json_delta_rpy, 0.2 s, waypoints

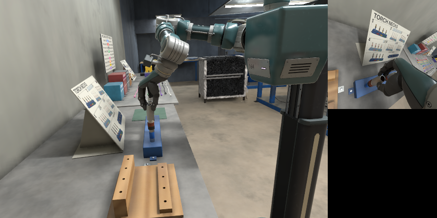R 476 -31 982, 2 0 -100, 73 -69 1, 15, tips 15 31 124, 24 61 125, 6 61 125, -10 43 56, -22 41 51. Base. Camera 471 667 1180, -6 -96 -29, -100 8 -5

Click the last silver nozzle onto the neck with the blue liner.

{"arm": {"position": {"x": -0.1, "y": 0.9, "z": -10.4}, "rotation": {"roll": 0.0, "pitch": 0.1, "yaw": 0.1}, "grip": 0.00, "thumb": {"thumb_x": 3.0, "thumb_y": 26.6, "thumb_z": -10.9}, "index": {"index_x": -3.2, "index_y": -13.8, "index_z": -4.9}, "middle": {"middle_x": -1.2, "middle_y": -13.2, "middle_z": -5.9}, "ring": {"ring_x": -0.1, "ring_y": 0.2, "ring_z": -0.1}, "little": {"little_x": 0.3, "little_y": 0.0, "little_z": -0.1}}, "base": {"forward": 0.1, "left": 0.0, "turn_left": 0.0}}
